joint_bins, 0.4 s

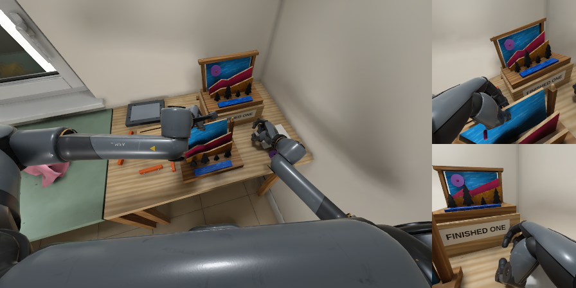R joints -11 37 -24 107 -1 -21 81, 548 -210 47, 40 57 -72, 91 -37 20, 11, tips 18 27 108, 26 65 109, 6 44 75, -13 41 66. L joints 59 56 -82 130 21 -73 117, 506 19 164, 9 -31 -95, -98 -20 -3, 0, tips 17 -38 123, 24 -55 125, 6 -55 124, -14 -43 56. Torso joints 637. Base. Head -4 57. Camera 120 -5 638, 54 -4 -84, -8 -100 0

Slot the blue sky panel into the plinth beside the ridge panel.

128 128 128 128 128 128 128 29 128 128 128 128 128 128 128 128 128 128 128 128 130 119 124 125 124 117 129 0 128 128 128 128 128 128 128 128 128 128 128 128 128 128 128 128 128 128
